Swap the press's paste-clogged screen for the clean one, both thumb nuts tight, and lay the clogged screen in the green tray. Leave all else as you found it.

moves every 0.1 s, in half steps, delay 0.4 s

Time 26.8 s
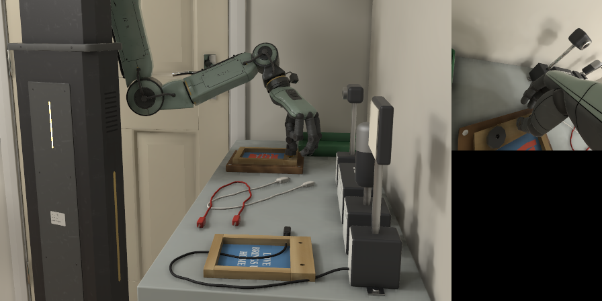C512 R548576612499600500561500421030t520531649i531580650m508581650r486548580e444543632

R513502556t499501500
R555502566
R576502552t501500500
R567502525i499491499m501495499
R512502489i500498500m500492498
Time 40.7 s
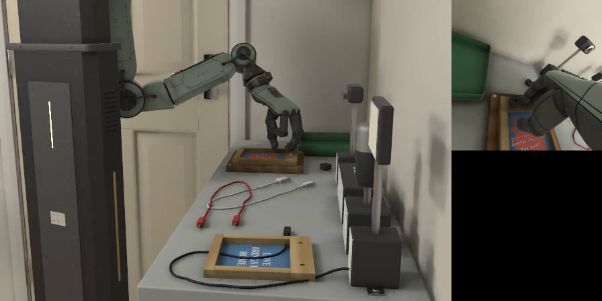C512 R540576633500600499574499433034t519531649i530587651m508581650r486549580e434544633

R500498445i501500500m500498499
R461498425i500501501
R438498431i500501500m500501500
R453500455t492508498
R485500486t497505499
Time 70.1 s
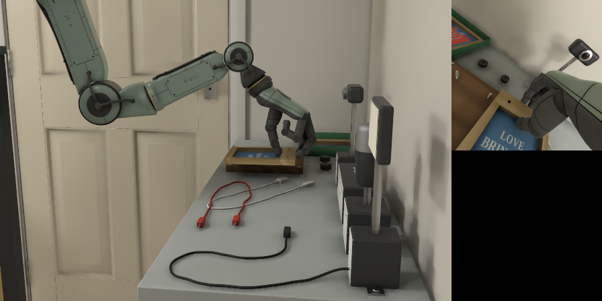C512 R540572596500600501599500486030t519531648i530579650m508579649r486552568e428541587

R510500566502502498500
R506500545
R503500523500500500500
hold
hold
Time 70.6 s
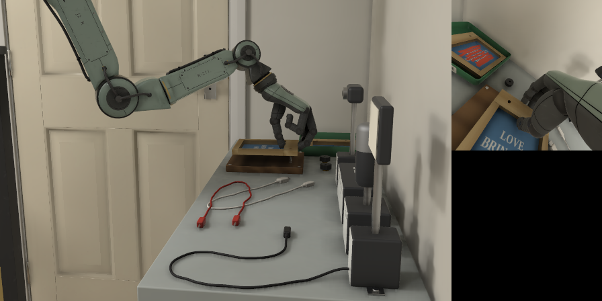C512 R544573620501600501599499485030t519531648i530579650m508579649r486552568e434538594

hold
hold
hold
R498500500
R498500500500498500500
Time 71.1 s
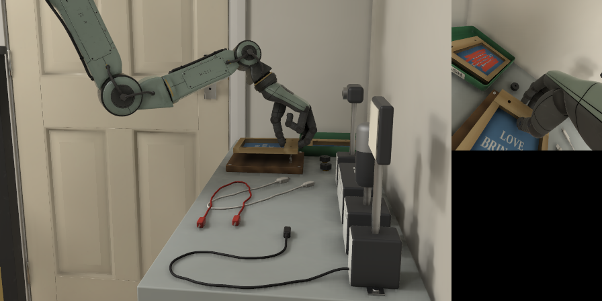C512 R545573623501600501599499485030t519531648i530579650m508579649r486552568e435538596

R498502500
R500504500t504537486m500484494
R500508500
R500510500
R500512500
R500510500
R500510500
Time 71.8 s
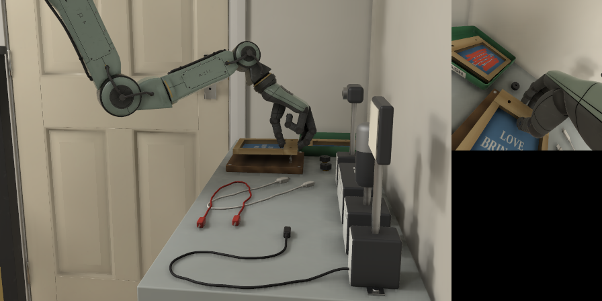C512 R544574623501600501599499486030t519531648i530579650m508580649r486552568e434538595

R500510500
R500510500
R500510500
R500510500
R500510500
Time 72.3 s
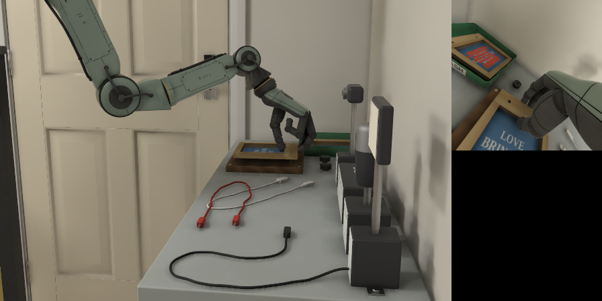C512 R544577623501600501599499486029t519531648i530579650m508580650r486552568e433538595

hold
hold
hold
R500502500t501519495i499489497m499491497
R500504500t501500500i500499500m500499500
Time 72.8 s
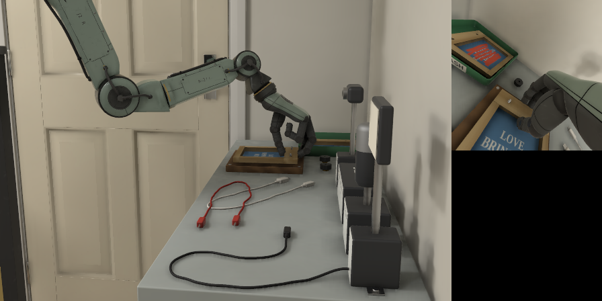C512 R544580623501600501599499486030t519531648i530579650m508580650r486552568e433538595

Rt500499500i500501500m500501500
hold
Rt500501500i500501500m500501500
Rt500500499i500501500m500501500
Rt500496500i500505500m500505500r500500501
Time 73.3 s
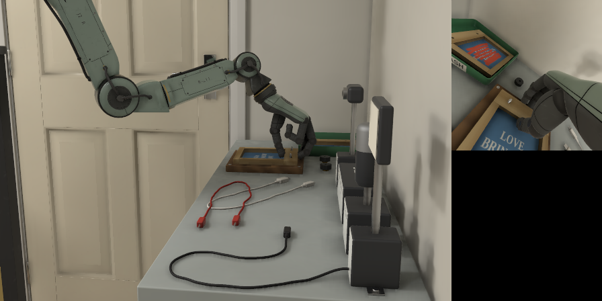C512 R544580623501600501599499486033t519528649i530580650m508581650r486552568e433538595

R500500500t500493500i500510500m500510500r500498505
R500496500t500492501i500508500m500508500r500499506
R500490500t500493500i500504499m500503500r500499506
R500474500t500499500r500499506
R504462502t500502500r500499505
R527464509r500499504
R554474519500498500500
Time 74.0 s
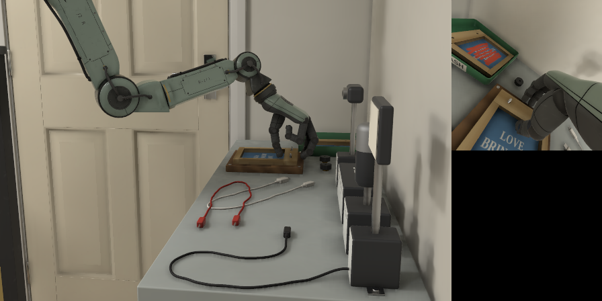C512 R544580623501600501599499486050t519521649i530590650m508591650r486550573e433538595

R579488526500496502500
R591500530498494502500
R579510526
R556522517500498500500
R527532509500498498500
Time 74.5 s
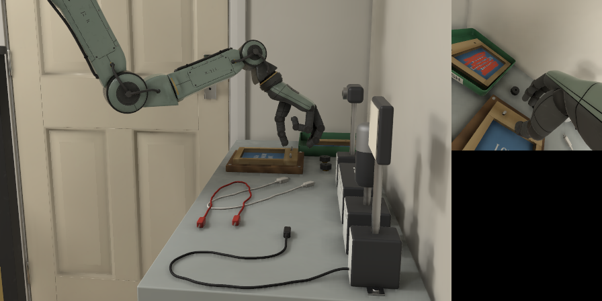C512 R553572626501600501599499487048t519522649i530590650m508589650r487549579e445533599

R508534503
R498524498
R498508498
hold
R500500500
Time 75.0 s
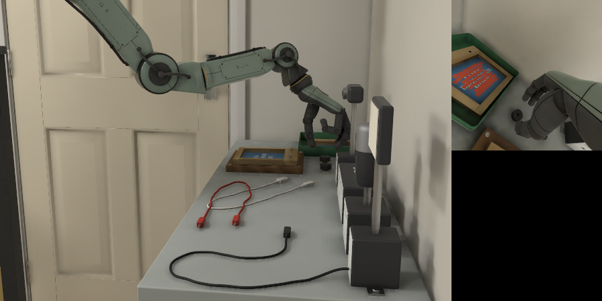C512 R568578631499600500600501490048t519522649i530590650m508589650r486549579e456525603

R500502500t500502500i500499500m500498500
R500514500t500505500i500496500m500495500
R500526500t500508500i500493500m500491500
R500526500t500510500i500490500m500490500
R500518500t500511500i500489500m500489500
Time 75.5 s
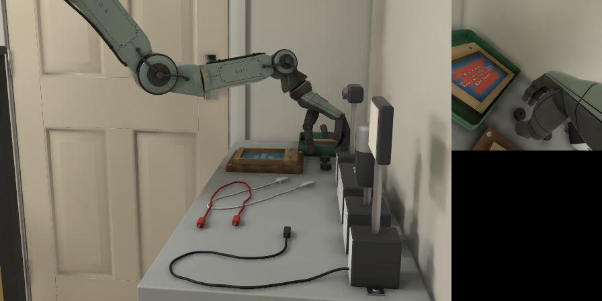C512 R568580631500600500599500490048t519523649i530590650m508589650r486549579e456525602

R498510500t500510500i500489500m500495500
R500504500t500499500i500496500
Rt500503499i500500499m500497499
Rt501512496i499497498m500493497r500500498
Rt502521494i499493498m499490496r500500496
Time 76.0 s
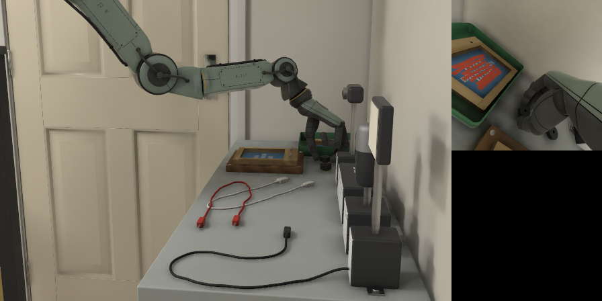C512 R568585631500600500599500490024t520534649i531577650m508577650r486549579e456525602

Ri499492498
Rm499490496r500500497
R500500500t502519494i499491497m500489496r500500497
R500490500r500500497
R500476500t502520494r500501497
